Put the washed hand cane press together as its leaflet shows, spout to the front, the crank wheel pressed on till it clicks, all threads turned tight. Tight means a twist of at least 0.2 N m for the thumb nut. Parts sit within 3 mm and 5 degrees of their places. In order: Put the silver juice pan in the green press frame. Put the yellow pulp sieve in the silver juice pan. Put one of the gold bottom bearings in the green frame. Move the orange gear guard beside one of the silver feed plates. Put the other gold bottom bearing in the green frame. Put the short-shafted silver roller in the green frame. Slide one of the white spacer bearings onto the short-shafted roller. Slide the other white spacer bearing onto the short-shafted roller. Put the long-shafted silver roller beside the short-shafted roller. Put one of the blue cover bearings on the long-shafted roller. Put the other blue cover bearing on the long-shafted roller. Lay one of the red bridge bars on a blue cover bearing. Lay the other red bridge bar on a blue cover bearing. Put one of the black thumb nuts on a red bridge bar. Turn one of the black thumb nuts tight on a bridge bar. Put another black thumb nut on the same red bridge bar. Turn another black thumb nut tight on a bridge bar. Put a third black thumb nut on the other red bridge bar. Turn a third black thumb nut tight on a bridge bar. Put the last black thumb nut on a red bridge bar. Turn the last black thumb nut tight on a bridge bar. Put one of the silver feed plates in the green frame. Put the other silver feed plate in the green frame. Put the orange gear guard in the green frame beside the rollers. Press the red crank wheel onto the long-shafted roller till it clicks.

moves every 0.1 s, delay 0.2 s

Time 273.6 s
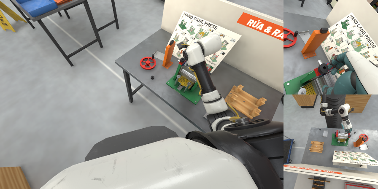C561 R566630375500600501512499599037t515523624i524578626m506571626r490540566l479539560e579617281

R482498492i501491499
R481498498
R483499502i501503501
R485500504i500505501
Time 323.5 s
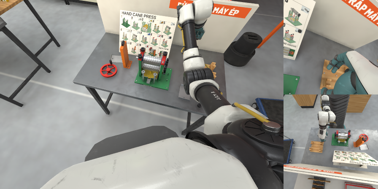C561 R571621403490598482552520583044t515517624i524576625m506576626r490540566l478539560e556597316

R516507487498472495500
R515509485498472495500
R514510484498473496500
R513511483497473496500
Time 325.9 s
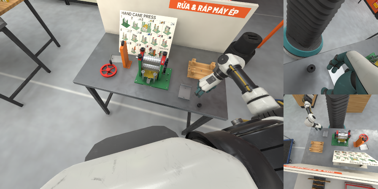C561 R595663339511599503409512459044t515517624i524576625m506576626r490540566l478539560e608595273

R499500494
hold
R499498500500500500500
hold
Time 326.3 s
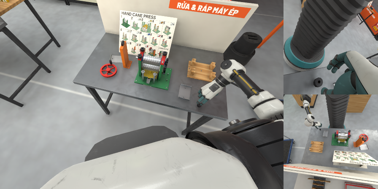C561 R595665330500600501416500446044t515517624i524576625m506576626r490540566l478539560e610593271

R500500499
R500508499
R499517499499501500500
R499523500
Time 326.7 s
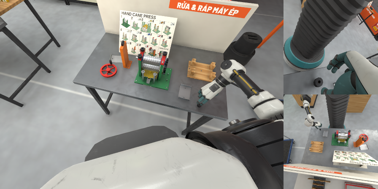C561 R595666330500600501416500446044t515517624i524576625m506576626r490540566l478539560e610593271

R499524500500501499500
R498521500
R499516499
R499508499500500500500
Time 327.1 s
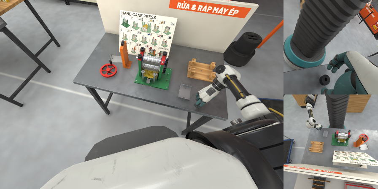C561 R595676330500600500415500447044t515517624i524576625m506576626r490540566l478539560e604602272

hold
R499499500
hold
hold
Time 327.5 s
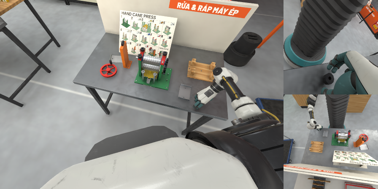C561 R595680330500600500415500447044t515517624i524576625m506576626r490540566l478539560e600605273

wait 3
R499498500
hold
R499498500
hold
hold
Rt500512500i500488500m500488500
hold
Rt500511500i500488500m500487500
Rt500503500
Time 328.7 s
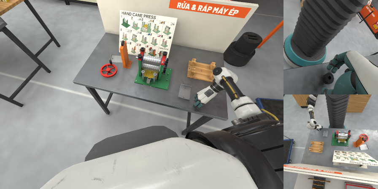C561 R595680330500600500415500448040t515519624i524575625m506574626r490540566l478539560e600605273

Rt500498500i499500500m500499499
Rt502516495i498493497m499493496r500500499l501500499
Rt504532487i498486495m499486493r500500497l501500497
Rt505539482i498481493m499483492
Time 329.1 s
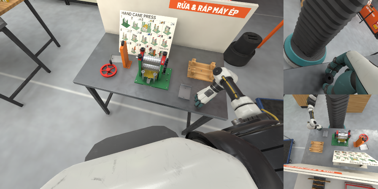C561 R595680330500600500415500447022t515527624i524564626m507563626r490540566l478539560e600605273

R499494500t504537482i497480492m499482491r500500497
R499487499i496478492r500500497l501500497
R499481499t504533485i497479492m500483492
R499478499t503531487i498480493m501485494r500500497
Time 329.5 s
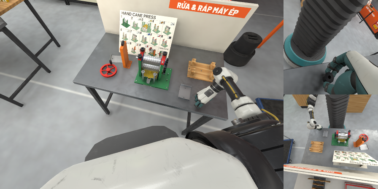C561 R595679330500600500415500447016t515532623i524564625m506562624r490540563l479539557e601605273

R499481500t502528489i498482494m501486495r500501497l500500498
Rt502523491i497486495m499488495l500500498
R499497500t502519494i498489497m499490496r500501498l500501498
Rt502516495i499491497m499492497r500501498
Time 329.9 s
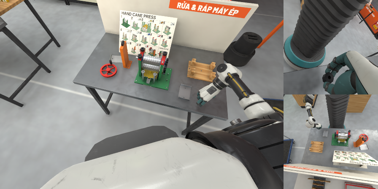C561 R595671330500600500415500447017t515531623i524563625m507562625r490540560l479539554e606599272

Rt501513496i499492497m499494497l500501499
R494494503500501500500t501511497i499493498m499495498r499501499l500501499
R485487511500503500500t501513497i498492498m500494498r499501499
R475479520500506500500t502518495i498490497m500492497l500501499
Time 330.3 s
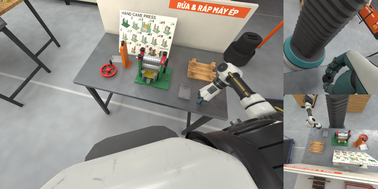C561 R595671330500600500415500448018t515530624i524563625m506562625r490541557l479540552e606599271

R467473526499508500500t502521493i498489496m500491496r500502499
R463468530499509500500i498488496m499490496
R460466532500509500500l500501500
R460465532500509500500t503520494
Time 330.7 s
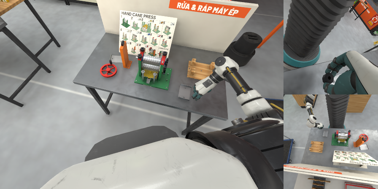C561 R585663338500600499411500454018t515530624i524563625m506562625r490542556l478541551e604600275

R460465531500510500500
R462465531500510500500
R461465532500509501500t502519494i498489497m500492497
R460466532499509501500t502518494
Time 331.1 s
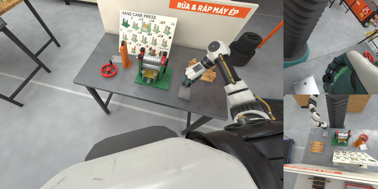C561 R569649352500600499405499468017t515530624i524563625m506561625r490543556l478542551e595604285

R460466531499509500500
R459466532500510500500t501517495i499490497m500493497
R459468532501510500500t501516496m500493498
R463474529500509500500t501515496m500494498
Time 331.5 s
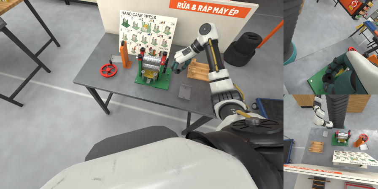C561 R552634366499600497402498481018t515530624i523563626m506561625r490543556l478542551e579606299

R469483524500507500500i499491497
R479496516501505500500t501514496i499492497
R490511507t501512497i499493498m500495498
R497515500t501511497
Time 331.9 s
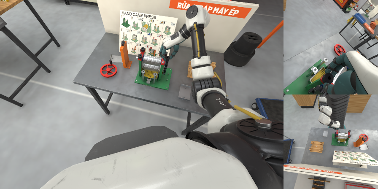C561 R536624379498600497400498495018t515529624i524563626m506562626r490543556l478542551e562602311

R499507498
Rm500496498
Rt501511497
hold
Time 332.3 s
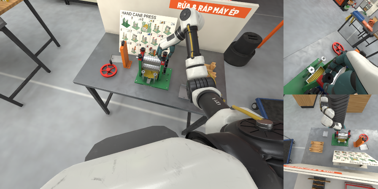C561 R533628381498600498400498497018t515529624i524563625m506562626r490543556l478542551e559603311

hold
Rt502513496i498492497m500494498
Rt502514496
hold
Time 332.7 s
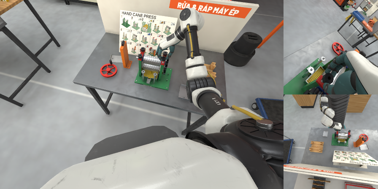C561 R533628381498600498400498497018t514529624i524563625m506562625r490543556l478542551e559603311

R499498498t502517495i499491497m500493497
Rt502518494i499490497
hold
R499499498i498490497
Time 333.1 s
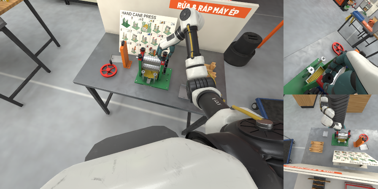C561 R533628381498600498400498497018t515529624i524563625m506562625r490543556l478542551e559603311

R499501498500500499500t502517495
R499502499501500498500
R499503499501500498500
R499503498
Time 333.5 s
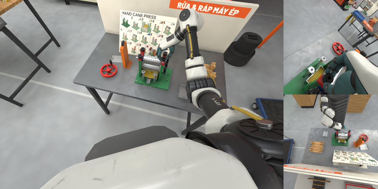C561 R533629381499600498400499497018t515530624i524563625m507562625r490543556l478542551e558603311

R499503498
R500502499500504500500
R500501499500522500500
R500499498500541499500
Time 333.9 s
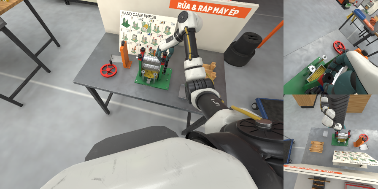C561 R533631381500600499400500497018t515529624i524563625m507562625r490543556l478542551e558604310

R500499497501551499500
R500500498501552500500
R499499498500552500500
R499499498500552500500t504518495m499492497
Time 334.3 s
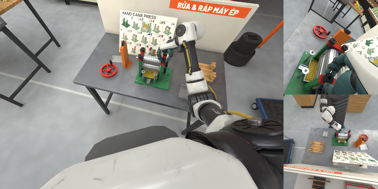C561 R533631381500600499416501555018t514530624i524563625m507562625r490543556l478542551e561613300

R499499498501552499500
R499499497500549499500
R499499497500531499500
hold
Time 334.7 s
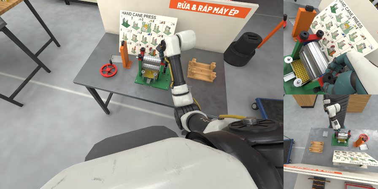C561 R533631381499600499479500598018t514530624i524563625m506562625r490543556l478542551e549622290

Rt504516495
hold
Rt503511497i498492498m500494498
Rt500504499i499497499m500498499
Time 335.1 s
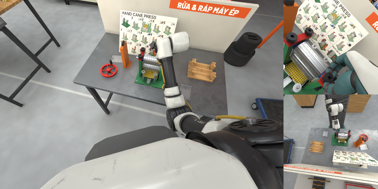C561 R534631381499600500497500600018t515530624i524564625m506562626r490543556l478542551e541623288

Rt499499500i500501500m500501500
Rt499497500i500503500m500503500
Rt500495500i500505500m500505500
Rt500493500i500506500m500508500r500498503l501498502
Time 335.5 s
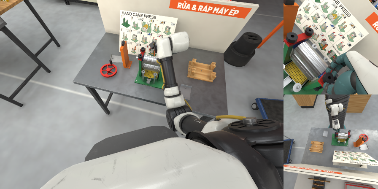C561 R534631381500600500497500600021t514529624i524565626m506564626r490543556l478542551e540623288

Rt501495500r500499503l500499503
Ri500502499m500503499r500498507l500499504
R500497499t501500500r500499503l500499503
R505495495i500499500r500500502l501498504
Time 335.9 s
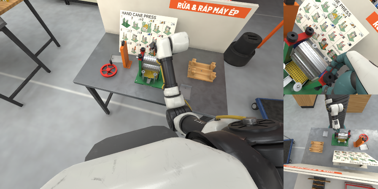C561 R534631381500600499497501600034t514523624i524571626m506572626r490542559l478541553e540623288

R510492490r500500502l501498503
R511494488500501499500r500500503l501499504
R510497487r500500502l500500502
R507498485i499493499r500500502
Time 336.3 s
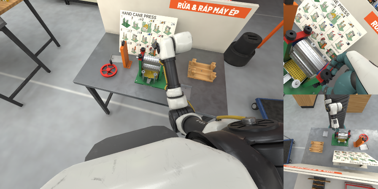C561 R537630378500600500497500600035t515523624i525576626m506571625r490541563l479539557e543623287

R501498483i498490498
R494498484500499500500i499487498l500500501
R488498487r500499501
R483499492i501493499
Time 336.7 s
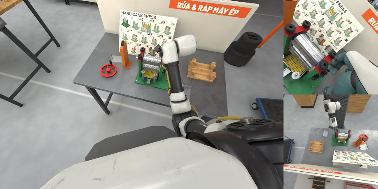C561 R539630373501600500498500600035t515523624i523575626m506571625r490541565l478539559e546625283

R483499497i501500500
R484499500i501503501
R485500501i501504501m501500501
R486501504
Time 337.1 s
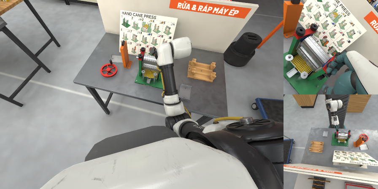C561 R533629371501600500497500600030t515523624i523567624m506570624r490540566l478539560e540626282

R488501507i500502500m501504502
R492501511
R497501514m501507503
R503501514m501509503
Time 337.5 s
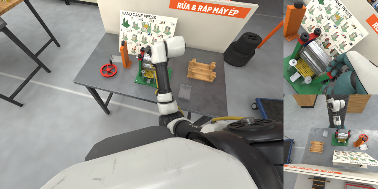C561 R528629373500600500497500600030t515523624i524570625m506566624r490540566l478539560e533625283

R510500512m500512504
R516500508m500514504
R521502504m500515504
R521503501m498506501
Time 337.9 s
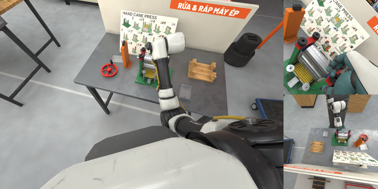C561 R530629378500600500496500600031t515523624i524571625m508568624r490540566l478539560e536623287

R517500498m498500500
R513498493i499497500m499495499
R510498488m500493498
R506498485i498493499
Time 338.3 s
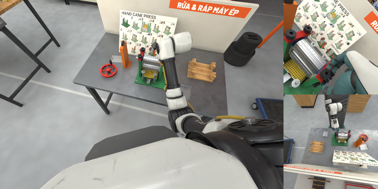C561 R536630378500600500497500600039t515523624i525575626m506578627r490540566l478539560e542623287

R501499484i499490498m500496499
R494499484i500487498
R488499486i500489498m500499500
R483498492i501493499
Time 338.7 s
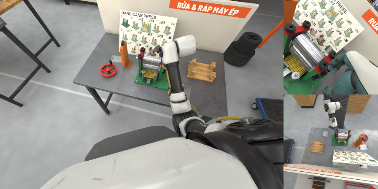C561 R539630373501600500498500600035t515523624i522574625m506571625r490540566l478539560e546625283

R484498497i501501500
R485499499i501504501
R486500501i501505501
R486500504i500504501
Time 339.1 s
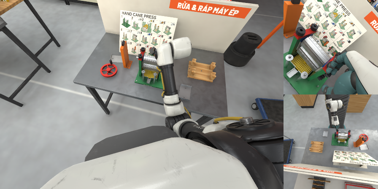C561 R533630371501600500497500600030t515523624i523566624m506570625r490540566l478539560e540626282

R487500507m500504501
R491501512m500506502
R497501514
R504501513m501509503
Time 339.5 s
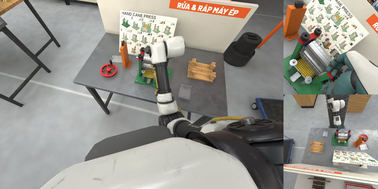C561 R528630373500600500497500600030t515523624i524571625m506566623r490540566l478539560e532625283

R511500511m500510504
R517500508m500512504
R521502504m499511504
R520502500
